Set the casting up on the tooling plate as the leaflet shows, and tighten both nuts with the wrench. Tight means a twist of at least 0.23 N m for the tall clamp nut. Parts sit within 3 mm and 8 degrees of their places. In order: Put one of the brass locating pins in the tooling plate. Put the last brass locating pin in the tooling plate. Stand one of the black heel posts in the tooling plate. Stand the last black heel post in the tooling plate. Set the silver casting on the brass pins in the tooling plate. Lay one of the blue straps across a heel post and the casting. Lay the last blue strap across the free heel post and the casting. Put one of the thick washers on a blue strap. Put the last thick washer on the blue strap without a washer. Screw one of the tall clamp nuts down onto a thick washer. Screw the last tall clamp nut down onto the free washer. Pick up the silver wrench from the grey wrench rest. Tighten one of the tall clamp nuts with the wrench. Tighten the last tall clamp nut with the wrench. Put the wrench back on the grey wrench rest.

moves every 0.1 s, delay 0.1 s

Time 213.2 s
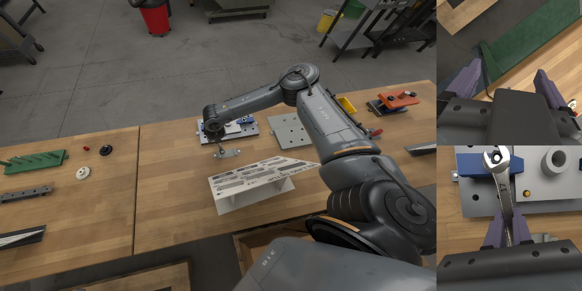C563 R498678354501591540594486531017e559575337 L384668185466594506419468550094e483652160 E459563

R502500501497500503500
R501500500496500504500
R500500500496501505500
R500501500497501505500
R499501500498501504500
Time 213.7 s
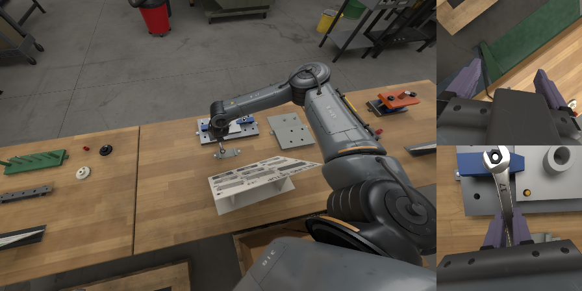C563 R498678354493593535595495532017e565575337 L384668185466594506419468550094e483652160 E459563

R499502500498501503500
R499502500498501502500
R500502500
R500501500500500501500
hold
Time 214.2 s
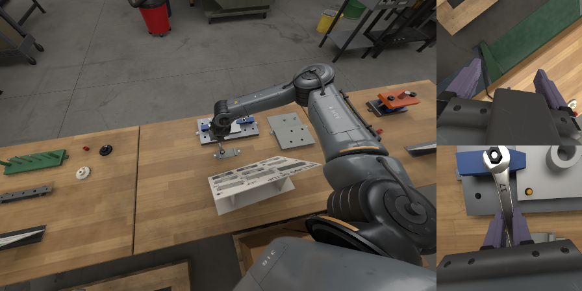C563 R498679354490594533595500531017e569576337 L384668185466594506419468550094e483652160 E459563

hold
R496499499500504500500
R493499498500509500500
R490500497500512500500
R489500497500514500500
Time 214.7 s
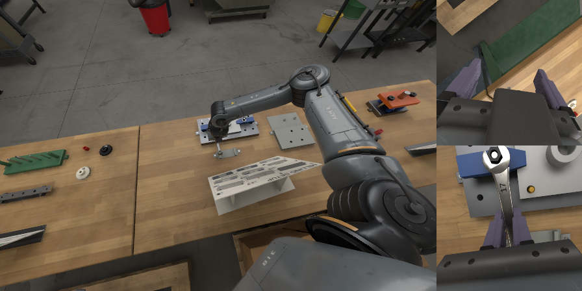C563 R495679353493594534598500519017e564577337 L384668185466594506419468550094e483652160 E459563

R488500498500515500500
R487500499500516500500
R486500500500517500500
R486500500500518500500
R485500501500518500500e472503494
